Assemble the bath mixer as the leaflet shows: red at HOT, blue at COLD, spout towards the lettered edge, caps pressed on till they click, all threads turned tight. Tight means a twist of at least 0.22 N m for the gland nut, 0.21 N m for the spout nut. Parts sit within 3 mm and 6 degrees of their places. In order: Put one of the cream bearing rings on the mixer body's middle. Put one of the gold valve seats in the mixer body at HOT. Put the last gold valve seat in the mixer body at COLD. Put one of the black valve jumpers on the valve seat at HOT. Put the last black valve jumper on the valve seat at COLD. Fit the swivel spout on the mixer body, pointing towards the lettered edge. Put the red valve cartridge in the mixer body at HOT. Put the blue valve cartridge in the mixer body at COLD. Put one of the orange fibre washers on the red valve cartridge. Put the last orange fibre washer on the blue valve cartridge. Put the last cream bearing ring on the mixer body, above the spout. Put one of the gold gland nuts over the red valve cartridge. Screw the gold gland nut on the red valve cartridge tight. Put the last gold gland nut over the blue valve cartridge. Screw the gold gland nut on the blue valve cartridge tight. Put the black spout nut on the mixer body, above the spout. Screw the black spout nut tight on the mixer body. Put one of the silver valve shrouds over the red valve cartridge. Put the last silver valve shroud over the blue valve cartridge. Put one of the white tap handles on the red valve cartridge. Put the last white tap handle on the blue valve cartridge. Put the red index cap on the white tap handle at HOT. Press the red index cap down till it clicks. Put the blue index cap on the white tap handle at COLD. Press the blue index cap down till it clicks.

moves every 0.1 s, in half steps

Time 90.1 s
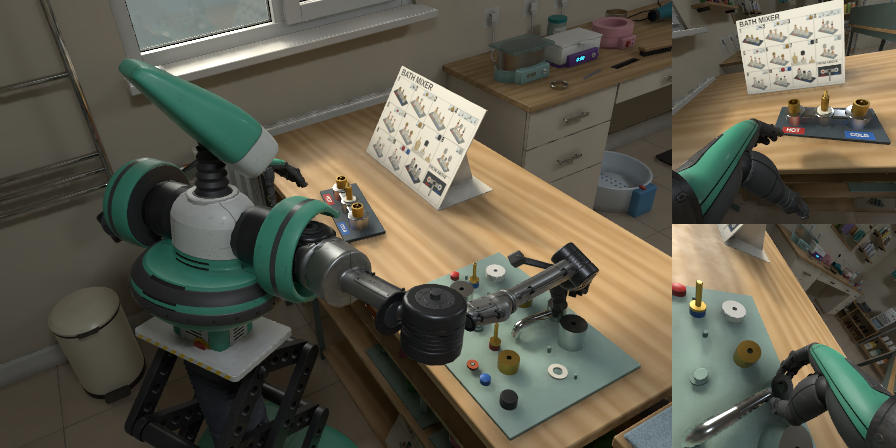C536 R595721465500600500540500591030t516523624i524568625m506569625r490541558l479540553e519659398 L445714588536589472429506429096t515512623i521394624m504394625r487393622l472396602e336705556

R500458500t502528491i499487497r499501498l500501499
R500450502e496502497
R495438509e493500495
R481424522t501528491r500502499l500501499e495500495
R462424543502502502500e495492495
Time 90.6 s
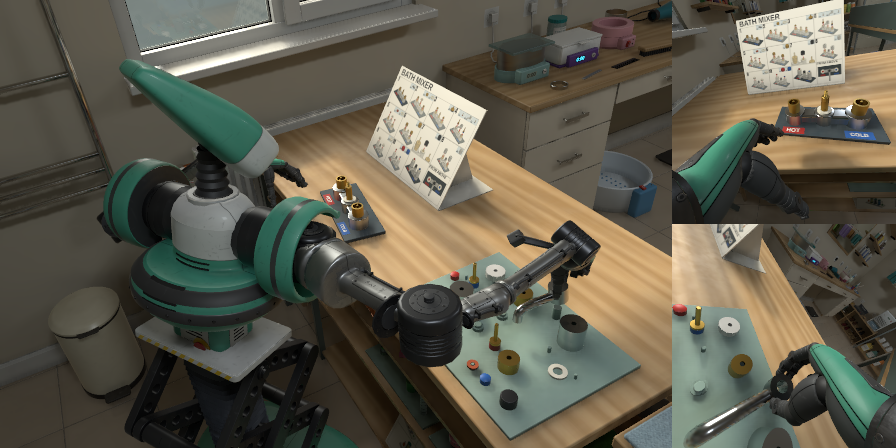C536 R594708467500600500540500591030t515523624i525568625m507569625r490542556l478542551e518658397 L445714588536589472429506429096t515512623i521394624m504394625r487393622l472396602e336705556

R441440565501502504500
R427464579
R422480584501500504500
R422488586503500505500
R421488588503502506500
